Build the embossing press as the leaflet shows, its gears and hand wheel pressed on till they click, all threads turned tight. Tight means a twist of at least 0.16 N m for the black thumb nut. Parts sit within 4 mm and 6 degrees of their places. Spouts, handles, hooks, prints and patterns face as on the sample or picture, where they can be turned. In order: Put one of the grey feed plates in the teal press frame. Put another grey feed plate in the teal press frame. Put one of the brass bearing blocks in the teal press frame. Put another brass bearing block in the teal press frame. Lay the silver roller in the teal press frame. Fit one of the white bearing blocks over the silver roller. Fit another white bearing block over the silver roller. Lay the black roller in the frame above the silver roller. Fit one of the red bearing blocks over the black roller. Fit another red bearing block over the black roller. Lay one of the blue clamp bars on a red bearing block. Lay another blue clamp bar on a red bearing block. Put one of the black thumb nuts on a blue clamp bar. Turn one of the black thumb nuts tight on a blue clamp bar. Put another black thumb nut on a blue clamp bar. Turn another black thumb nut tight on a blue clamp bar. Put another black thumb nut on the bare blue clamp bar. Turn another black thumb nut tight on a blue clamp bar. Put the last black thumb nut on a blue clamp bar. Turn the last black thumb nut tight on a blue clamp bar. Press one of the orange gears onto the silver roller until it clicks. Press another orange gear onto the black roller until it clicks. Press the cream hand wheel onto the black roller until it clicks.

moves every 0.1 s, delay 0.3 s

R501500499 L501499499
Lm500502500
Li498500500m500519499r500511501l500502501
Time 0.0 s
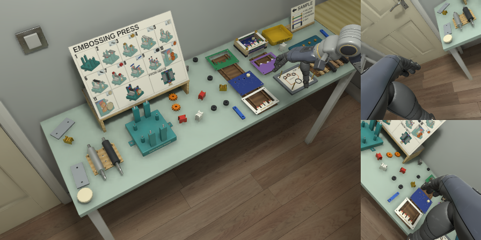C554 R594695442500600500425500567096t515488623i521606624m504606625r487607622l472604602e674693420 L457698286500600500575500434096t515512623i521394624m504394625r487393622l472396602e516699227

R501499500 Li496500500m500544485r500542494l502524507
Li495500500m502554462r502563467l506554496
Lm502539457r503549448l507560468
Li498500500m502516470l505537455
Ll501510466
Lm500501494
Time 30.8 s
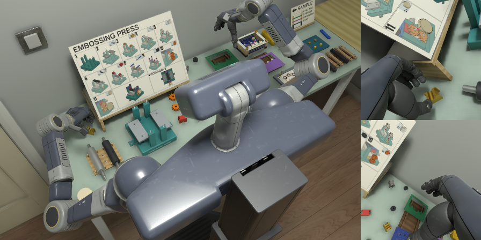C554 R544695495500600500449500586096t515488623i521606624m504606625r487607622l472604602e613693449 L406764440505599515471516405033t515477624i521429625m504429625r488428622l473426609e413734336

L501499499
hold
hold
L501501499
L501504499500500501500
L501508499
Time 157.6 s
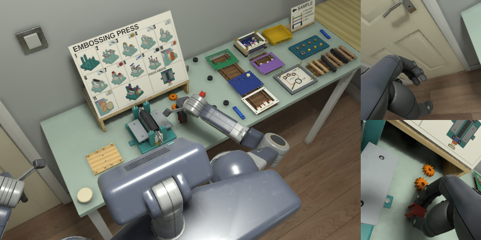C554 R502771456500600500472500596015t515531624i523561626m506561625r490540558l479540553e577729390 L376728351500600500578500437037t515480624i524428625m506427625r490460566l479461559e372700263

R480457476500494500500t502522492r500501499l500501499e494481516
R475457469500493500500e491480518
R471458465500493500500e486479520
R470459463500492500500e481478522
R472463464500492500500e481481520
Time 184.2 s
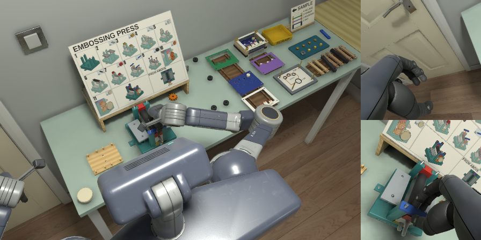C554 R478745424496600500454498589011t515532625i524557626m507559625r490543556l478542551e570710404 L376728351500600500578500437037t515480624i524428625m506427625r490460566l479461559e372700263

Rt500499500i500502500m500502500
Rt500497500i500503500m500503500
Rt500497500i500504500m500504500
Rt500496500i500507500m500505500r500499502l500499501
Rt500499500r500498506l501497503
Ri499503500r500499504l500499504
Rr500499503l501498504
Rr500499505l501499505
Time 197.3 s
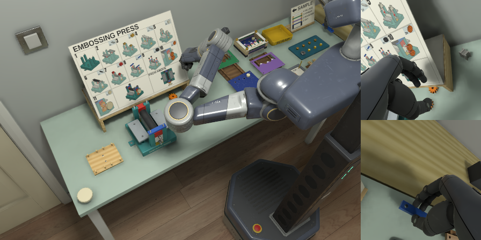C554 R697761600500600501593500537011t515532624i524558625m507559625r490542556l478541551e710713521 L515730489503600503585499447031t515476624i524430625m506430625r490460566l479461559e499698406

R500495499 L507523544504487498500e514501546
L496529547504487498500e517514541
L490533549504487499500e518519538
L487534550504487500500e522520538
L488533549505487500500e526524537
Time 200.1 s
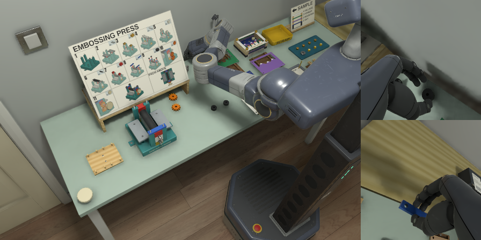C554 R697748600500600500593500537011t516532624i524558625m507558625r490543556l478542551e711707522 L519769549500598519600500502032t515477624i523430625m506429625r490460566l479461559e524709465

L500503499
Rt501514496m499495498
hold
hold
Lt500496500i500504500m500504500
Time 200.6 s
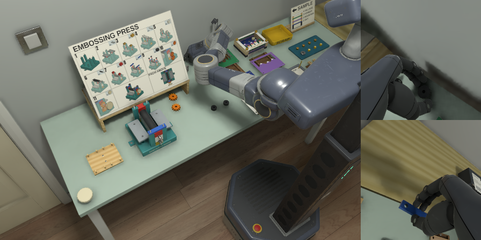C554 R697748600500600500593500537011t516532624i524558625m507558625r490543556l478542551e711707522 L519774549500598519600500502032t515477624i523430625m506429625r490460566l479461559e525710465

hold
Lt500496500i500504500m500504500
Lt500497500i500504500m500504500
Lt500497500i500504500m500504500
Lt500497500i500504500m500504500
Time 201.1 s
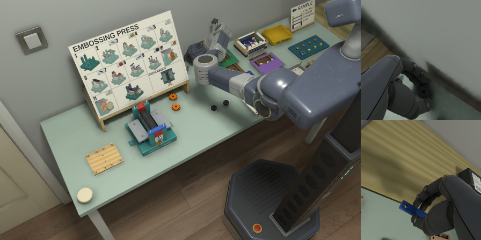C554 R697748600500600500593500537011t515532624i524558625m506559625r490543556l478542551e711707522 L519774549500598519600500502027t515474624i523433625m506432625r490460566l479461559e525710465

Lt500501500i501500500m500505500
Lt500498500i500501500m500501500
Lt500491498i499504499m500502499r500500499l500499499
Lt501486496i499506498m500503497r500500497l501500497
Lt500490497i499505498m500504498l501500497
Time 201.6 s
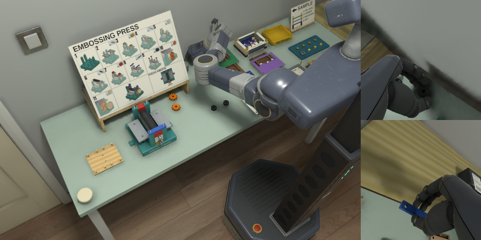C554 R697748600500600500593500537011t515532624i524558625m506559625r490543556l478542551e711707522 L519774549500598519600500502021t515473624i524437626m506437626r490460566l479461559e525710465

Lt501490497i499506498m500505498r500500497l501500497
Lr500500497l500500497
Lt501489497r500500497
Lr500500497l500500498
L500499498t501488497m500506498r500499497l500499498
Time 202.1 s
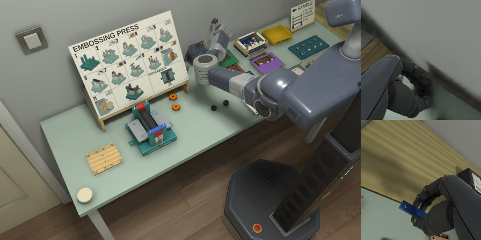C554 R697748600500600500593500537011t515532624i524558625m506559625r490543556l478542551e711707522 L519774549500598519600500502018t515470624i524437625m506437625r490460562l479461556e525710465

L500497498
L500493497500501500500l500499499
L501486494500503500500i499507498r499499499l500499499
L504479486500506500500t501487496
L507473477499509500500r499499499l500499499
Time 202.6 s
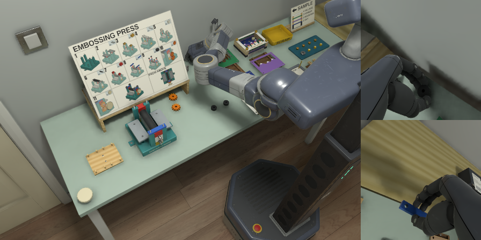C554 R697748600500600500593500537011t515532624i524558625m506559625r490543556l478542551e711707522 L519774549500598519600500502018t515470624i524437625m506437625r491459558l479460553e524710465

L510470467498513500500t502486496m499507497r500499499l500499499e474484474
L513469458496517500500t502485496i499508498
L514469452496519501500r500499499
L516469450496521501500e475483459
L514471449496521501500e478481457
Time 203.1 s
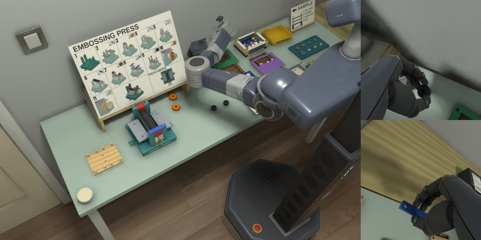C554 R697748600500600500593500537011t515532624i524558625m506559625r490543556l478542551e711707522 L522762540502598517599500488018t515470624i524437625m506437625r490458557l478459551e515705456

L510472450496521501500e482482455
L503475453495521501500e484483450
L492478456496521501500
L484480458496521502500
L478479459497521502500
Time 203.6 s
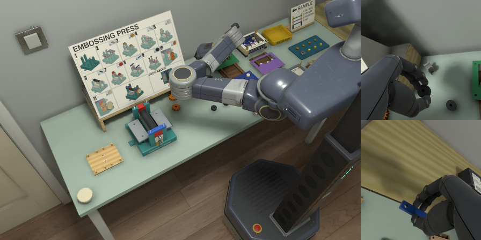C554 R697748600500600500593500537011t515532624i524558625m506559625r490543556l478542551e711707522 L530746513504599509587501451017t516470624i524437625m505437625r490457556l478458551e502696433

Rt500514496e499500500 L479478461498519502500e506492435
L485478466498516502500
L492481474498512502500
L496487483499508501500
L498493491499505500500
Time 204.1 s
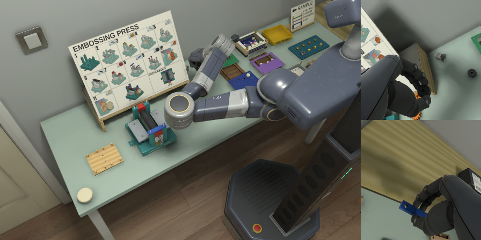C554 R697748600500600500593500537011t515532624i524558625m506559625r490543556l478542551e711707522 L521734490502600502563500422017t516470624i524437625m505437625r490457556l478458551e500690398

L499497496500502500500
hold
hold
Rt502514496
hold
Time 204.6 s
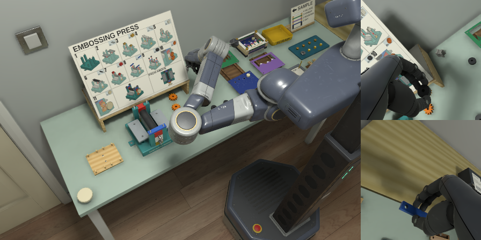C554 R697748600500600500593500537011t514532624i524558625m506559625r490543556l478542551e711707522 L519728482500600500551500414017t516470624i524437625m505437625r490457556l478458551e503689386

hold
L500501499
hold
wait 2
B499502500
B498508500
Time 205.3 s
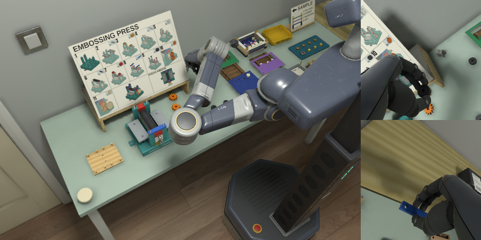C554 R697748600500600500593500537011t514532624i524558625m506559625r490543556l478542551e711707522 L519728482500600500551500414017t516470624i524437625m505437625r490457556l478458551e503689386

B496517500
Rt503514496 B494526500
B492535500
B490542500
B488549500
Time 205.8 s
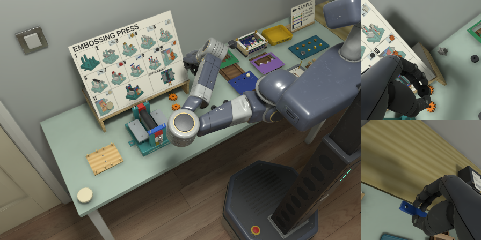C554 R694749597500600500593500537011t514532624i524558625m506559625r490543556l478542551e709707519 L516728479500600500551500414017t516470624i524437625m505437625r490457556l478458551e501689383

B487554501
B486559501
B486562500
B485565500
B484566500
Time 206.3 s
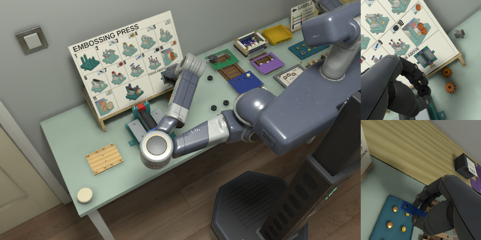C554 R674748578500600500593500537011t515532624i524558625m506559625r490543556l478542551e691707502 L496728459500600500551500414017t516470624i524437625m505437625r490457556l478458551e483689365

B484566500
B485565500
B485562501
B486558501
Lt500486496i498509497m501507498 B487554500
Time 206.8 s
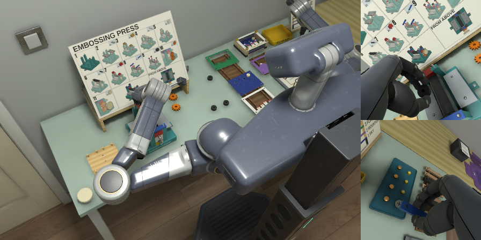C554 R647748551500600500593500537011t515532624i524558625m506559625r490543556l478542551e664707476 L469728433500600500551500414017t516470624i524437625m505437625r490457556l478458551e457689340

L502499500 B489549500
B490542500
B492534500
B494526500
Lt502485496m499507497 B496518500
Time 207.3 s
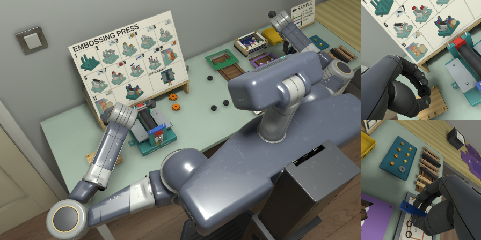C554 R624747530500600501593500537011t515532624i524558625m506559625r490543556l478542551e641707454 L447728411500600500551500414018t514470624i524438625m507437625r490457556l478458551e433689317

B498509500
hold
hold
hold
hold
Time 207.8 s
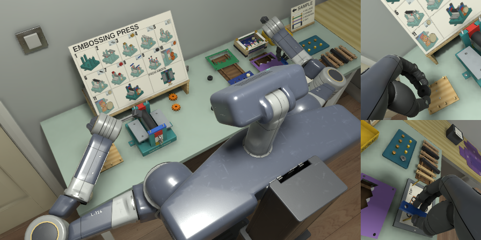C554 R616747522500600501593500537011t515532624i524558625m506559625r490543556l478542551e631707445 L439728403501600500551500414017t514470624i524438625m506437625r490457556l478458551e424689308

hold
hold
Lt503485495
hold
hold
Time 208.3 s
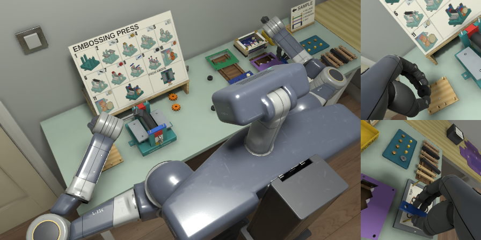C554 R617748522500600500593500537011t515532624i524558625m506559625r490543556l478542551e632707445 L439728404500600500551500414017t514470624i524438625m506437625r490457556l478458551e424689308

R499499498
R495498496500498500500
R489498494500496500500
R479497490500493500500
R468496485500490500500
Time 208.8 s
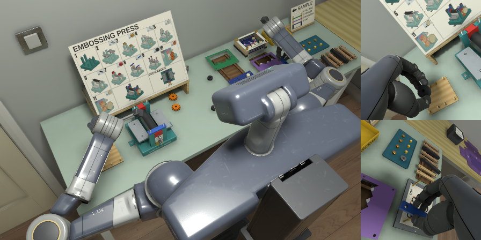C554 R616748522500600500593500537011t515532624i524558625m506559625r490543556l478542551e631707445 L439728404500600500551500414017t516470624i524438625m506437625r490457556l478458551e424689308

R457495480500487500500e498502501
R449495476500484500500e495501504
R445494475500483500500e491501507
R445495474499482501500e486501510
R445495475499482501500e485500511
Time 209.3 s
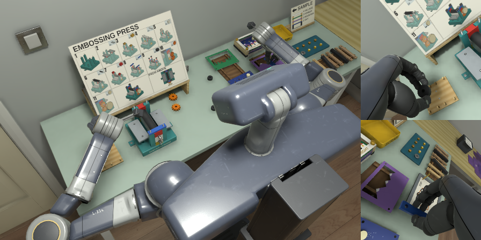C554 R599746515500600501584499554011t515532624i524558625m506559625r490543556l478542551e631709444 L439728404500600500551500414017t516470624i524438625m506437625r490457556l478458551e424689308

R445494475500482500500e483497513
R445493475500482500500e481480517
R445494475500483500500e481471518
R445494475500483501500e474474518
R445494475499483501500e469478517
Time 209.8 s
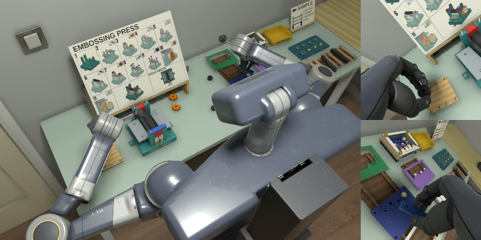C554 R569743501500600501561499579011t515532624i524558625m506559625r490543556l478542551e624708450 L439728404500600500551500414017t516470624i524438625m506437625r490457556l478458551e424689308

R446494475499482500500e467487515
R446494475500482500500e463494513
R445495475500482501500e460497511
R445494475500483501500e458497509
R446494475500483500500e459496507
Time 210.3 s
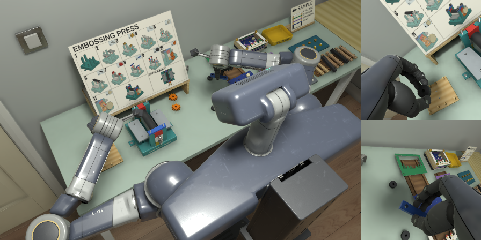C554 R538740488500600500531500595011t515532624i524558625m506559625r490543556l478542551e610696459 L439728404500600500551500414017t516470624i524438625m506437625r490457556l478458551e424689308

R446494476500482500500e458495504
R446494475500482501500e458495501
R446494475500482501500e457497498
R446494475500483501500e458495496
R446495475500483501500e458496493
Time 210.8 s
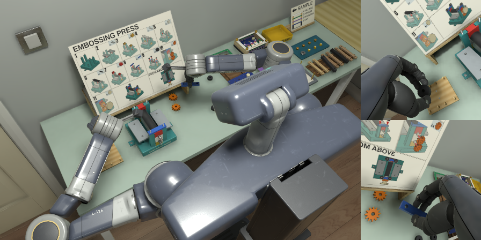C554 R507738474500600500498500600011t515532624i524558625m506559625r490543556l478542551e586693463 L439728404500600500551500414017t516470624i524438625m506437625r490457556l478458551e424689308

R446495475500482500500e458499490
R448495476500483500500e461504488
R455498479500485501500e465505487
R463504483500487501500e474504489
R474508488500491501500
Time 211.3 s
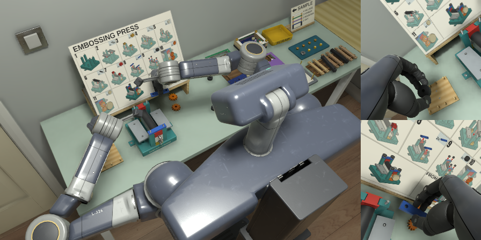C554 R476735461501600500465500594011t515532624i524558625m506559625r490543556l478542551e563691460 L439728404500600500551500414017t516470624i524438625m506437625r490457556l478458551e424689308

R485509493500495501500
R494508497
R500506499500499501500
R502503500
hold
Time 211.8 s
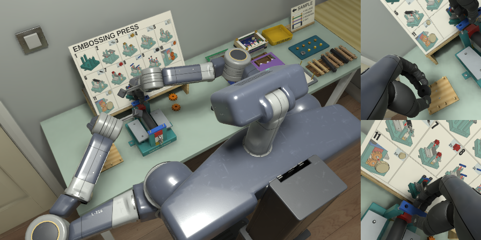C554 R460738453501600500449500586011t515532624i524558625m506559625r490543556l478542551e549694455 L439728404500600500551500414017t516470624i524438625m506437625r490457556l478458551e424689308

hold
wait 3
R502499500
R503499500
hold
hold
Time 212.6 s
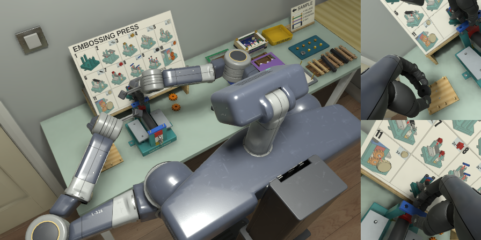C554 R460740453500600500448500586011t515532624i524558625m506559625r490543556l478542551e549695455 L439728404500600500551500414017t516470624i524438625m506437625r490457556l478458551e424689308

hold
R500500500500501500500
R500502501499503500500
R500503501498503500500
R500504501499503500500
R500505500
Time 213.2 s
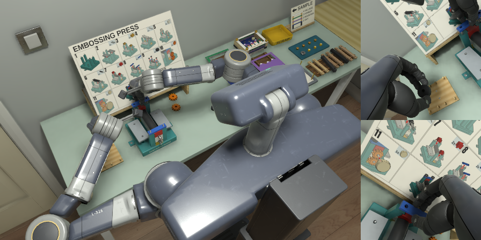C554 R460740454500600500449500586011t515532624i524558625m506559625r490543556l478542551e549695455 L439728404500600500551500414017t516470624i524438625m506437625r490457556l478458551e424689308

R501506499
R501506499
R502507500 Lt501485496i499508498m500507497
R502505500
R502503500
